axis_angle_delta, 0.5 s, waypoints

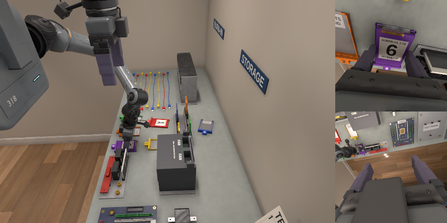R 381 -88 599, 0 0 -100, 0 -100 0, 94. L 274 263 28, -24 -1 -97, 2 -100 0, 69. Base. Camera 511 -560 806, -1 82 -58, 100 -1 -4

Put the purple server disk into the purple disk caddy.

left position: 0.0 0.0 -0.2; rotation: 0.22 -0.80 0.55 0.1; gripper: 8.4
